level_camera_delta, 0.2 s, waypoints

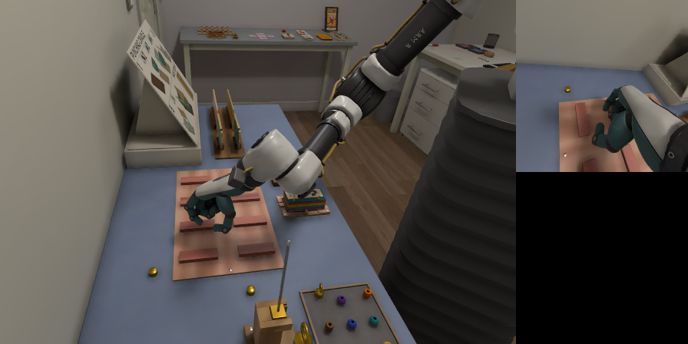R -79 493 494, -11 96 -25, -91 0 42, 14, tips 17 27 106, 17 68 107, 6 44 74, -10 40 66, -21 39 60. Base. Camera 1310, 3 57 82, 100 -5 0

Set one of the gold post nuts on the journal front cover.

R427508458500470500501t500500500m500500500r500500499l501500500
